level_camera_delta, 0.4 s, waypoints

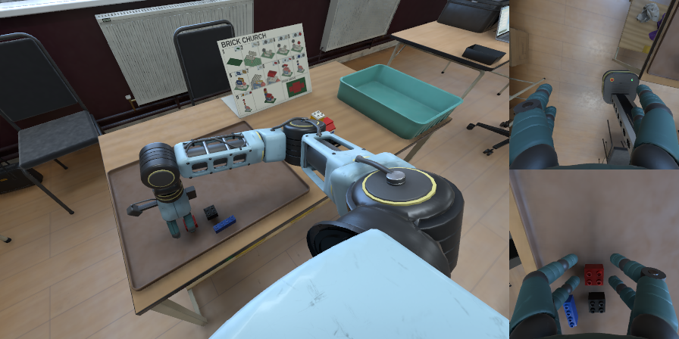R -195 516 249, -7 100 -3, -46 0 89, 44, tips 19 -30 131, 19 30 131, -19 29 131, -19 -30 131. L -482 243 -65, 0 100 0, 72 0 70, 112, tips 19 66 131, 19 -66 131, -19 -66 131, -19 66 131. Head -44 50. Camera 557, 0 77 64, 100 0 0

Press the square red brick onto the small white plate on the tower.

R500514500500500500501t500500500i500501500m500500500r500500500 L500500500
